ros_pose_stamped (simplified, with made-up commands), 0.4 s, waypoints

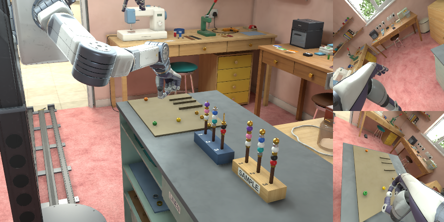R 430 -254 131, 0 0 -100, 71 71 0, 5, tips 18 32 106, 18 60 108, 7 45 64, -10 41 58, -22 42 52. L 500 375 385, 0 0 -100, -96 -29 0, 96, tips 15 12 123, 21 -106 124, 4 -106 125, -13 -107 122, -28 -104 102. Base. Camera -22 -1452 591, 33 87 -37, 93 -36 0
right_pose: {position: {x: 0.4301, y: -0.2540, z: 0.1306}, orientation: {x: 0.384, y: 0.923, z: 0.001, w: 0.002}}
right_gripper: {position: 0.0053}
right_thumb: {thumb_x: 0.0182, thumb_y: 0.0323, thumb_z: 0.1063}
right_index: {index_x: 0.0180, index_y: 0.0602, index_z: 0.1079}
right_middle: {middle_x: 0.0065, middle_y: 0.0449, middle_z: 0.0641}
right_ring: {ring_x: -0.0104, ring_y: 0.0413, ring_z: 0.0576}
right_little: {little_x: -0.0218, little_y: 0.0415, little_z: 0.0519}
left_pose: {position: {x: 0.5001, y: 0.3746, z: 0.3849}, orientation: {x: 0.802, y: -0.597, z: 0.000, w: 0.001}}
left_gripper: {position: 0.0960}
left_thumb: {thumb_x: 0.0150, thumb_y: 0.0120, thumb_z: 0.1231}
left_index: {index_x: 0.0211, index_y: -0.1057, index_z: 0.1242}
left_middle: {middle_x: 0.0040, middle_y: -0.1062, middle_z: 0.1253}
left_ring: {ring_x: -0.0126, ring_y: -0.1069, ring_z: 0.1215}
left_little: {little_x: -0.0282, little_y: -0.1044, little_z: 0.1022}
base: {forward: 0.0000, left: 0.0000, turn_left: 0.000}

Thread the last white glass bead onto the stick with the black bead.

right_pose: {position: {x: 0.4580, y: -0.3422, z: 0.1702}, orientation: {x: 0.534, y: 0.846, z: 0.002, w: 0.001}}
right_gripper: {position: 0.0000}
right_thumb: {thumb_x: 0.0183, thumb_y: 0.0346, thumb_z: 0.1044}
right_index: {index_x: 0.0190, index_y: 0.0568, index_z: 0.1064}
right_middle: {middle_x: 0.0065, middle_y: 0.0450, middle_z: 0.0641}
right_ring: {ring_x: -0.0105, ring_y: 0.0414, ring_z: 0.0576}
right_little: {little_x: -0.0214, little_y: 0.0411, little_z: 0.0520}
left_pose: {position: {x: 0.5001, y: 0.3748, z: 0.3849}, orientation: {x: 0.802, y: -0.597, z: 0.000, w: 0.001}}
base: {forward: 0.0000, left: 0.0002, turn_left: 0.000}
